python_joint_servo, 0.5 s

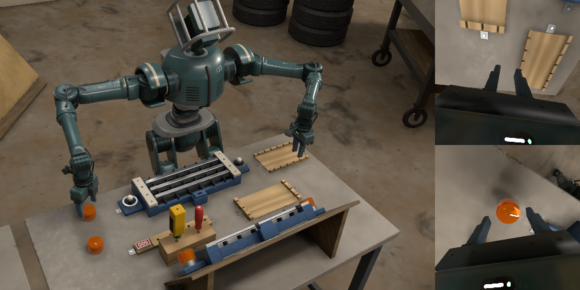R joints 81 102 -98 96 -90 73 -46, 291 -585 56, 0 0 -100, -64 77 0, 76. L joints 90 55 -91 103 89 -89 -48, 460 262 132, 0 0 -100, -99 10 0, 30. Torso joints 433. Base. Camera 1508 -858 1296, -65 44 -61, 52 85 7
right.servo_j([1.416, 1.773, -1.713, 1.678, -1.575, 1.273, -0.794])
right.gripper.move(0.076)
left.servo_j([1.563, 0.961, -1.586, 1.801, 1.558, -1.551, -0.834])
left.gripper.move(0.030)
torso.move(0.433)
base.move(0.000, 0.000, 0.000)

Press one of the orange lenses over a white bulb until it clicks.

right.servo_j([1.384, 1.755, -1.752, 1.666, -1.576, 1.202, -0.789])
right.gripper.move(0.063)
